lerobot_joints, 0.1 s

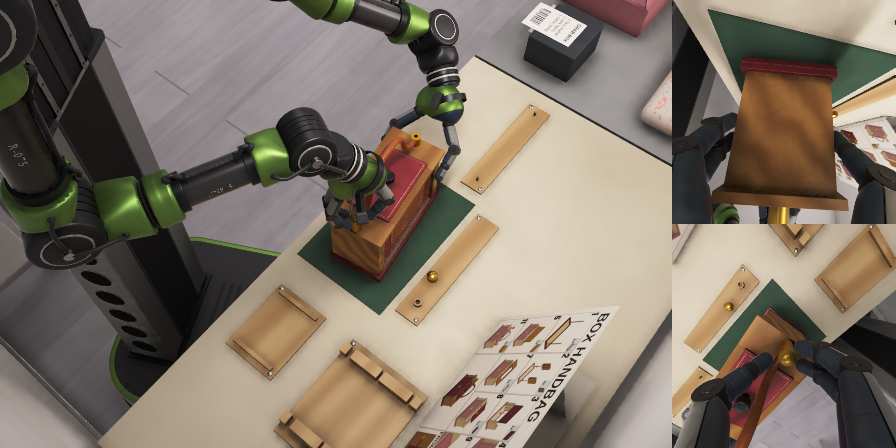R joints -36 -12 106 -9 -55 -165, 392 -16 966, 0 0 -100, -92 -40 0, 24, tips 0 -21 145, 12 20 147, -12 20 147. L joints 23 14 42 69 -72 126, 454 179 872, -26 -77 -59, 95 -32 0, 95, tips 0 57 145, 12 -56 147, -12 -55 147. Torso joints 836. Base. Camera 551 -637 2039, -15 48 -86, 97 24 -4
{"right_j1.pos": -35.7, "right_j2.pos": -12.1, "right_j3.pos": 106.1, "right_j4.pos": -9.4, "right_j5.pos": -55.0, "right_j6.pos": -165.3, "right_grip.pos": 19, "right_thumb_x.pos": 0.0, "right_thumb_y.pos": -21.1, "right_thumb_z.pos": 145.1, "right_index_x.pos": 11.5, "right_index_y.pos": 19.7, "right_index_z.pos": 146.8, "right_middle_x.pos": -11.5, "right_middle_y.pos": 20.0, "right_middle_z.pos": 146.7, "left_j1.pos": 22.7, "left_j2.pos": 14.2, "left_j3.pos": 42.4, "left_j4.pos": 69.4, "left_j5.pos": -72.2, "left_j6.pos": 125.7, "left_grip.pos": 75, "left_thumb_x.pos": 0.0, "left_thumb_y.pos": 56.7, "left_thumb_z.pos": 145.1, "left_index_x.pos": 11.5, "left_index_y.pos": -55.7, "left_index_z.pos": 146.6, "left_middle_x.pos": -11.5, "left_middle_y.pos": -55.4, "left_middle_z.pos": 146.7, "t1.pos": 835.5, "forward.pos": 0.0, "left.pos": 0.0, "turn_left.pos": 0.0}

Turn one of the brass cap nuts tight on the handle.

{"right_j1.pos": -35.6, "right_j2.pos": -12.1, "right_j3.pos": 106.2, "right_j4.pos": -9.3, "right_j5.pos": -55.0, "right_j6.pos": -165.4, "right_grip.pos": 19, "right_thumb_x.pos": 0.0, "right_thumb_y.pos": -21.2, "right_thumb_z.pos": 145.1, "right_index_x.pos": 11.5, "right_index_y.pos": 19.6, "right_index_z.pos": 146.8, "right_middle_x.pos": -11.5, "right_middle_y.pos": 19.6, "right_middle_z.pos": 146.7, "left_j1.pos": 22.7, "left_j2.pos": 14.2, "left_j3.pos": 42.4, "left_j4.pos": 69.4, "left_j5.pos": -72.2, "left_j6.pos": 125.7, "left_grip.pos": 64, "left_thumb_x.pos": 0.0, "left_thumb_y.pos": 50.2, "left_thumb_z.pos": 146.0, "left_index_x.pos": 11.5, "left_index_y.pos": -49.9, "left_index_z.pos": 147.0, "left_middle_x.pos": -11.5, "left_middle_y.pos": -51.3, "left_middle_z.pos": 146.9, "t1.pos": 835.6, "forward.pos": 0.0, "left.pos": -0.2, "turn_left.pos": 0.0}
